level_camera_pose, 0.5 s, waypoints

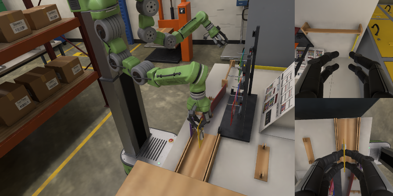R 124 647 684, 3 100 -2, -89 4 46, 0, tips 18 -5 145, 18 7 145, -18 7 146, -18 -5 146. L 463 634 1480, 57 77 -29, 46 0 89, 24, tips 19 20 147, 18 -20 147, -18 -20 147, -18 20 147. Base. Camera 863, -10 56 82, 99 17 0
R531662421503600498411504546000t500500500i500500500m500500500r500500500 L616658620557577471546500589024t500500500i500500500m500500500r500500500 B500500500

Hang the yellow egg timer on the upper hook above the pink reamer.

R550641458509599495412510546000t500526483i500462472m500460469r500540469 Li500501500
